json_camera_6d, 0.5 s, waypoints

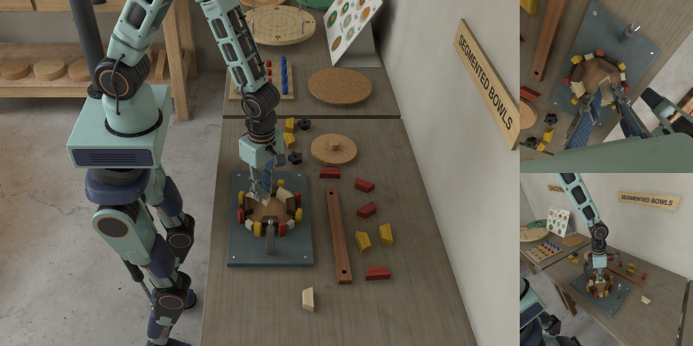R 6 44 1277, 2 72 69, -70 50 -51, 23. Base. Camera 1042, 0 -72 -69
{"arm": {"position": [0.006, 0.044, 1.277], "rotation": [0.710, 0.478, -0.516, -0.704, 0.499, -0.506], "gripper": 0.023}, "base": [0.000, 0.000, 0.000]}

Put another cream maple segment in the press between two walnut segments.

{"arm": {"position": [-0.014, 0.076, 1.278], "rotation": [0.704, 0.480, -0.524, -0.710, 0.493, -0.502], "gripper": 0.012}, "base": [0.000, 0.000, 0.000]}
